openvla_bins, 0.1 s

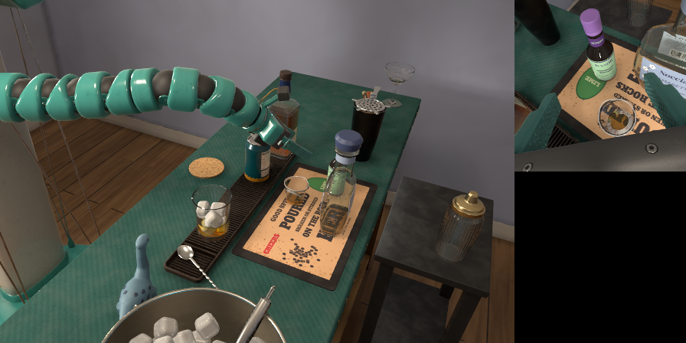R 96 -67 1053, 72 38 58, 32 55 -77, 89. Camera 722, 4 -82 -58

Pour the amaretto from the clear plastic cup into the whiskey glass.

127 134 133 128 128 128 206
